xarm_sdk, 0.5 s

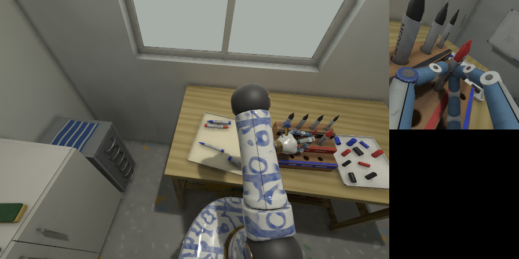R 505 -267 134, 38 -92 0, -92 -38 0, 9, tips 0 -19 146, 6 5 145, -9 6 144. Base. Camera 14 161 751, 61 8 -79, 13 -99 0
arm.set_servo_cartesian([505.5, -266.6, 133.8, 88.7, -89.8, 23.6])
arm.set_gripper_position(52)
arm.move_thumb(0.0, -18.6, 146.4)
arm.move_index(5.7, 5.2, 145.3)
arm.move_middle(-9.3, 5.6, 144.5)
base.move(0.0, 0.0, 0.0)

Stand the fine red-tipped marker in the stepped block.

arm.set_servo_cartesian([505.6, -266.6, 131.5, 98.2, -89.8, 14.2])
arm.set_gripper_position(106)
arm.move_thumb(0.0, -21.1, 145.9)
arm.move_index(14.7, 8.2, 145.9)
arm.move_middle(-16.8, 9.1, 146.0)
base.move(-0.1, 0.1, 0.0)
